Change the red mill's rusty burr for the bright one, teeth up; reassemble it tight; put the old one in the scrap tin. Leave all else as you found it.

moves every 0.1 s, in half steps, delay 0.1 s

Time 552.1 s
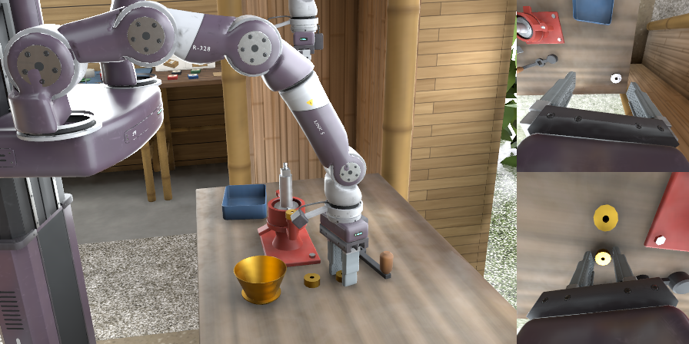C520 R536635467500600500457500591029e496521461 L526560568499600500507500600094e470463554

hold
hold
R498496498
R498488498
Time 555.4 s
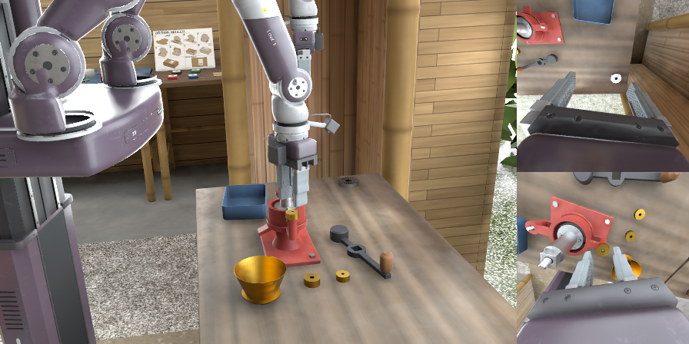C520 R513601485500600500558500419037e480483472 L525560568499600500507500600094e470463554

R496514498500502500500
R496528498500506500500
R496534498500506500500
R496530498500506498500
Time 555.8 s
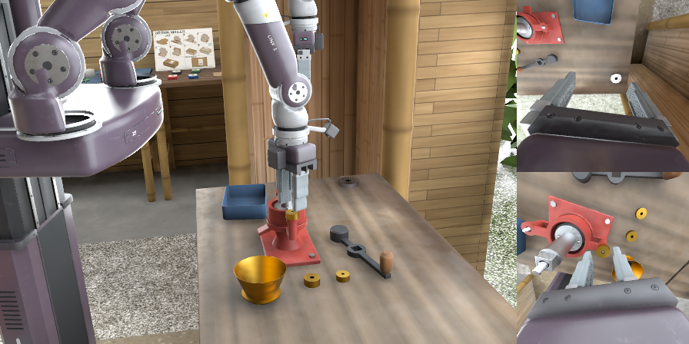C520 R513604485499600500557500418037e481486473 L525560568499600500507500600094e470463554

R496518498
R498504498500502500476
hold
hold
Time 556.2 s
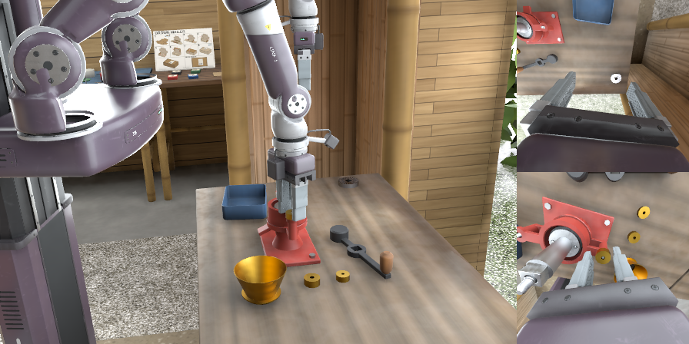C520 R513608484500600500554500416026e483489473 L525560568499600500507500600094e470463554

hold
R498498500502490500500
R498498500502450498500
R498498500502404498500
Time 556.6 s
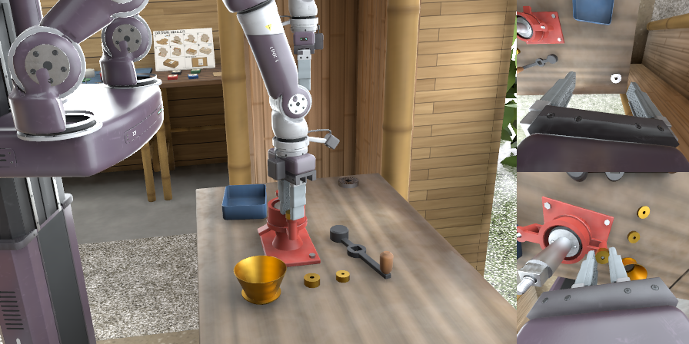C520 R513608484500600500559500420024e483489473 L525560568499600500507500600094e470463554

R498498500500382500500
R498498500500378500500
R498498500502378500500
R496498500502378500500
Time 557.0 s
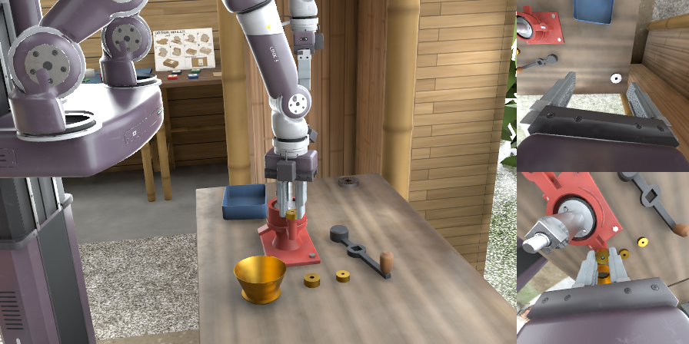C520 R513608484500600500600500491024e483489473 L525560568499600500507500600094e470463554

R496498500502378500500
R496498500502376500500
R496498500502376500500
R496496500502378500500
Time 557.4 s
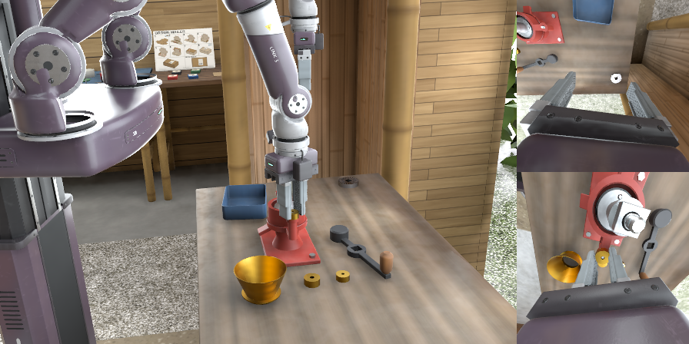C520 R513608484500600500577500564024e483489473 L526560568499600500507500600094e470463554

R496496500502378500500
R496496500502378500500
R496496500502376500500
R496496500502376500500
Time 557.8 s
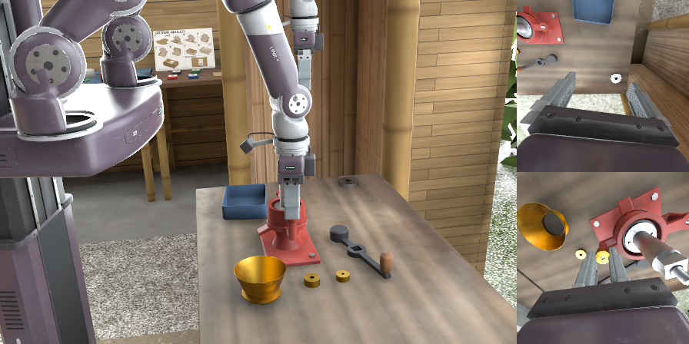C520 R513608484500600500487500599024e482489473 L525560568499600500507500600094e470463554

R496496498502378500500
R496496498502378500500
R496496498502378500500
R496496498502378500500
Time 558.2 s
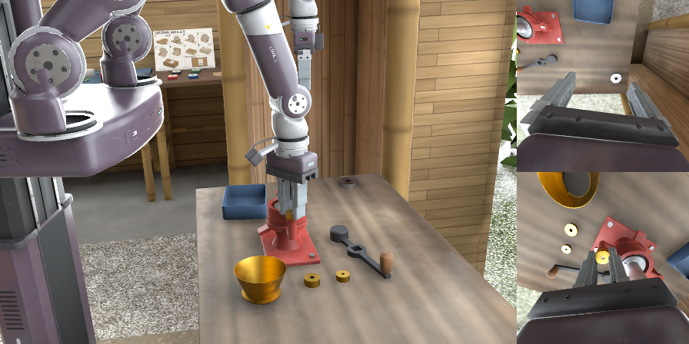C520 R513608485500600500420500560024e482489473 L525560568499600500507500600094e470463554

R496496498500378500500
R496496498500376500500
R496496498500376500500
R498496498502378500500
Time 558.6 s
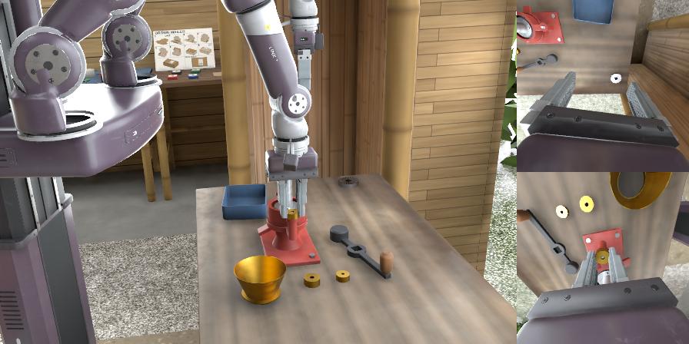C520 R513608485500600500406500465024e482489473 L525560568499600500507500600094e470463554

R498496498502378500500
R498496498502378498500
R498496498502378498500
R498496498502386498500
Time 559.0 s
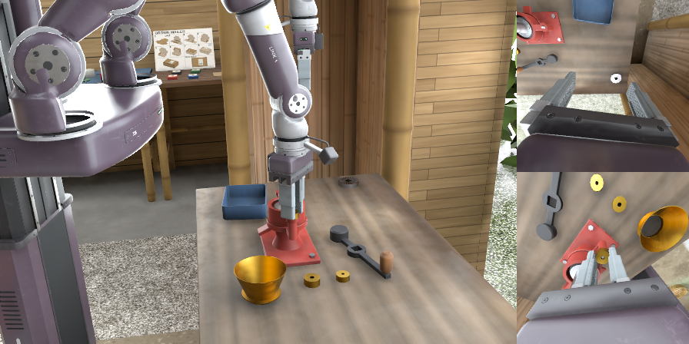C520 R513608484499600500458500409024e482489473 L525560568499600500507500600094e470463554

R498496500502426498500
R498496500502472500500
hold
hold
